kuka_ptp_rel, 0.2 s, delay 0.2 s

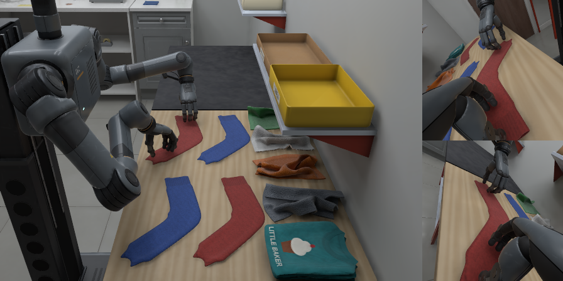R joints 37 26 -88 124 5 -73 58, 308 130 31, 1 0 -100, 66 75 0, 47, tips 17 15 123, 26 78 124, 6 78 124, -15 79 121. L joints -10 42 17 106 82 -96 -75, 391 413 27, 0 -1 -100, -21 98 0, 43, tips 17 -17 124, 26 -76 125, 6 -78 124, -15 -79 121. Torso joints 683. Base. Camera 477 -1061 782, 1 86 -51, 100 -1 0

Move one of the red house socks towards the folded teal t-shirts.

R: PTP_REL {A1 -0.16, A2 -0.03, A3 -0.15, A4 -0.42, A5 -0.23, A6 0.40, A7 0.02}
R: GRIP(47.1)
L: PTP_REL {A1 0.04, A2 -0.09, A3 -0.22, A4 -0.35, A5 -0.19, A6 0.21, A7 -0.31}
L: GRIP(46.6)
